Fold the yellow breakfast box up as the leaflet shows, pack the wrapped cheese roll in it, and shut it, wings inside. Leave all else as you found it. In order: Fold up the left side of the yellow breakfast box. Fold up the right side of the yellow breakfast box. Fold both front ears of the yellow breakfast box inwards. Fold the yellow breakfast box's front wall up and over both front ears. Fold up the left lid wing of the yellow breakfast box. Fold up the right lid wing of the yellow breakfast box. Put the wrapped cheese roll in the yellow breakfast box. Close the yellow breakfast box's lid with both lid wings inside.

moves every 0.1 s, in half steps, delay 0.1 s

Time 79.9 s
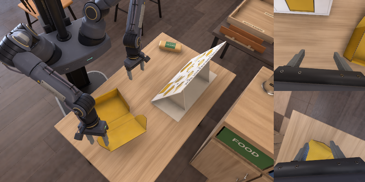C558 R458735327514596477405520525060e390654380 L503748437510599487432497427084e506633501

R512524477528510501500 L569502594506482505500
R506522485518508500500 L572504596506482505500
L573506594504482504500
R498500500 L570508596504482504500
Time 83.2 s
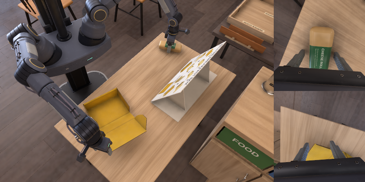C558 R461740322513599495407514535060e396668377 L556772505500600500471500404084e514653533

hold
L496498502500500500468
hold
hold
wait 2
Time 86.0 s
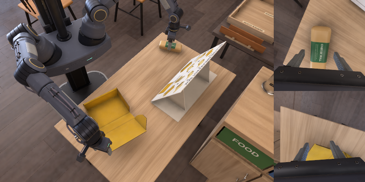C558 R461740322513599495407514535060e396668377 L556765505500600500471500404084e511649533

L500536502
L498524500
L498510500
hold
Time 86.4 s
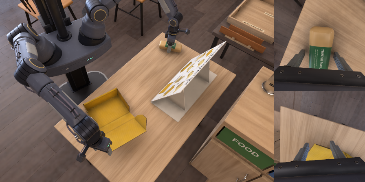C558 R461740322513599495407514535060e396668377 L556772506500600500471500404084e514653533

hold
L496498502500500498468
hold
L498496500
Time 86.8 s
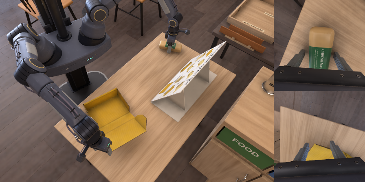C558 R461740322513599495407514535060e396668377 L556772506500600500471500404084e514653533

hold
hold
hold
hold
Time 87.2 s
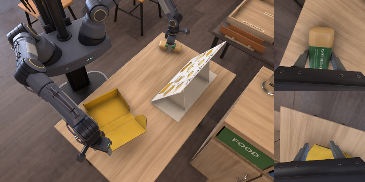C558 R461740322513599495407514535060e396668377 L556772506501600500471500404056e514653532

hold
L498496502500500500494
L498490502
L498474500
L498454500
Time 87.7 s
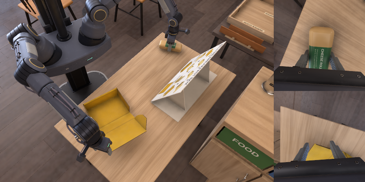C558 R461740322513599495407514535060e396668377 L556770506500600500471500404056e513651533

L498454502
L496476502
hold
hold
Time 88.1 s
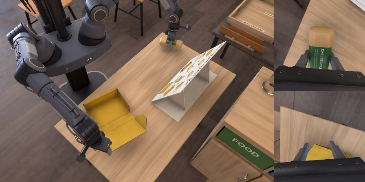C558 R461740322513599495407514535060e396668377 L556764506500600500471500404056e510647533

hold
L498496500
hold
L500496500
L500496502
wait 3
L475488471500494500500
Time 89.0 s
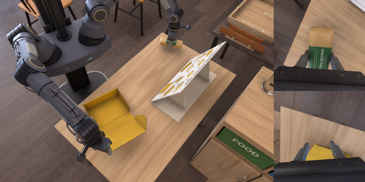C558 R461740322513599495407514535060e396668377 L556764506500600500471500404056e510647533

L450480440500488500500
L434474421500484500500
L427472414500482500500
L423472410500482500500
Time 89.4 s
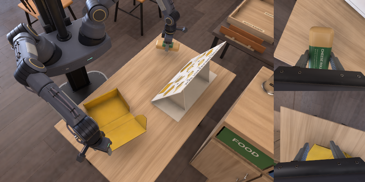C558 R461740322513599495407514535060e396668377 L546760492500600500481500402056e508639524

L422470403498482500500e489472455
L421470405500482502500
L423472410500480502500
L423472408500480500500
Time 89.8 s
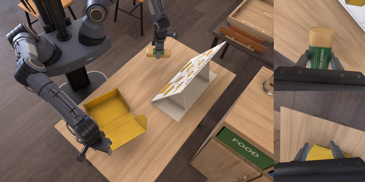C558 R461740322513599495407514535060e396668377 L526753469500600500497500400056e505633513

L423472408498482500500
L421472405498482500500
L421474407500480502500
L421480407500480502500
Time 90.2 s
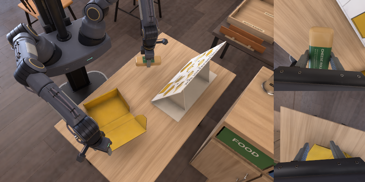C558 R461740322513599495407514535060e396668377 L512748450500600500509500400056e503631500

L421486405500480500500
L421490405500480500500
L422492403498480500500e499520417
L422490403498480500500
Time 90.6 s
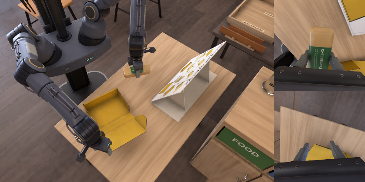C558 R461740322513599495407514535060e396668377 L495746429500600500524500403056e503633483

L421490405500480500500
L419490405500480500500
L419492405498482500500
L421498407498482502500
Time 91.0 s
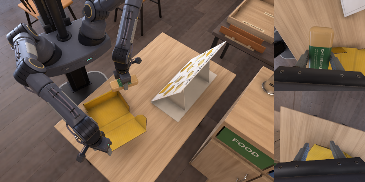C558 R461740322513599495407514535060e396667377 L477744408500600501539500408056e497637464

L429506412498482502500
L441526430498486500500
L455544447498490500500
L470546463498492500500
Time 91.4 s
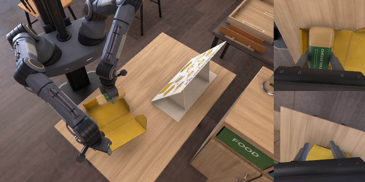C558 R460740322513599495407514535060e396667377 L463748390500600500549500413056e488645447

L480536478500494500500
L489520491
hold
hold
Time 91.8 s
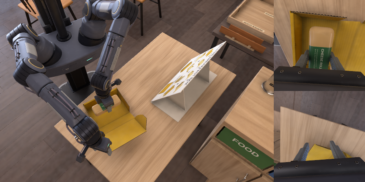C558 R460740322513599495407514535060e396667377 L459755386500600500553500415056e486649442

hold
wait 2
L502500502
hold
hold
